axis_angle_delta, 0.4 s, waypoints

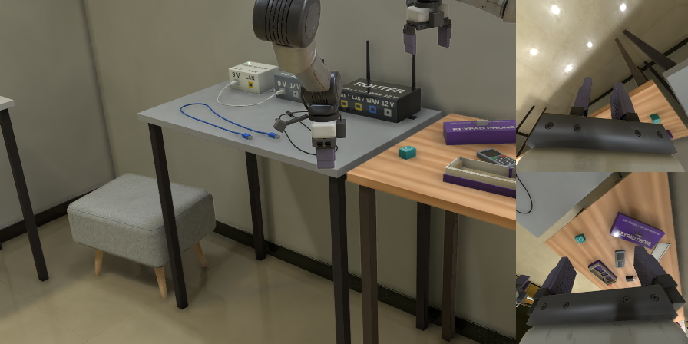R 275 -116 268, 0 0 -100, 0 -100 0, 94. L 90 294 108, 0 0 -100, 85 -53 0, 32. Base. Camera -1217 976 741, 85 -33 -40, -40 -91 -8

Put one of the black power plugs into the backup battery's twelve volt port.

right position: 0.0 0.0 0.0
left position: 0.0 0.1 0.0; rotation: -0.26 0.96 0.12 0.1
base: 7.2 3.0 -13.8
